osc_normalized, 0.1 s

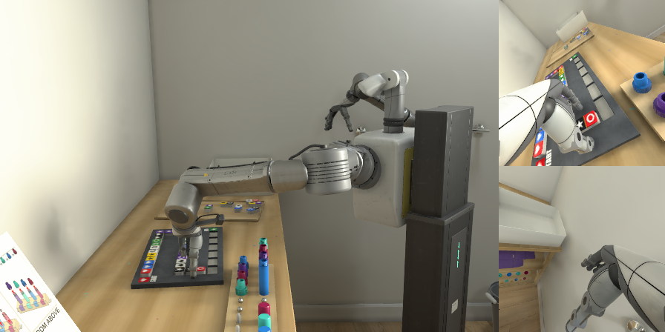R 547 -423 1061, 0 0 -100, 100 0 0, 104, tips 9 -10 133, 25 112 135, 7 113 135, -11 113 131. L 255 677 829, 0 0 -100, -77 64 0, 39, tips 12 -13 134, 16 -88 136, 7 -47 80, -11 -43 71. Base. Camera -694 1424 1349, 69 -70 -20, -72 -70 -2

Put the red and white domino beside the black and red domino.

[0.000, 0.000, 0.000, 0.000, 0.000, 0.000, -1.00, 0.000, 0.000, 0.000, 0.000, 0.000, 0.000, 0.000, 0.000, 0.000, 0.000, 0.000, 0.000, -0.003, -0.001, 0.007, 0.000, 0.000, 0.000, 0.25, 0.000, 0.000, 0.000, 0.000, 0.000, 0.000, 0.000, 0.000, 0.000, 0.000, 0.000, 0.000, 0.000, 0.000, 0.000]
